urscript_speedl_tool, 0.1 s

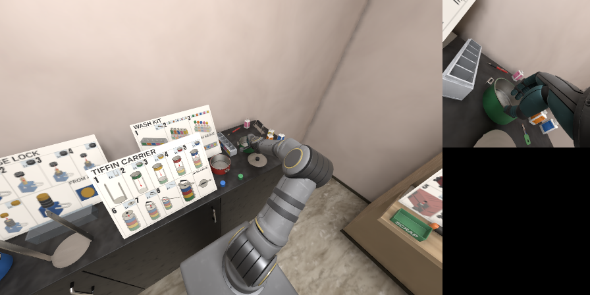R 165 580 672, 0 93 36, 1 -36 93, 24, tips 13 21 104, 18 57 105, 4 57 105. Base. Head -30 42. Camera 654, 0 67 74, 100 0 0

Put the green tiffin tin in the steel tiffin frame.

speedl(in_tool([0.001, -0.044, 0.080, 0.08, 0.03, -0.07]), a=5)
rq_move(206)
set_thumb([0.000, 0.030, 0.000])
set_index([0.000, -0.020, 0.000])
set_middle([0.000, -0.030, 0.000])
set_base([0.000, 0.000, 0.00])
set_head([0.00, 0.00])
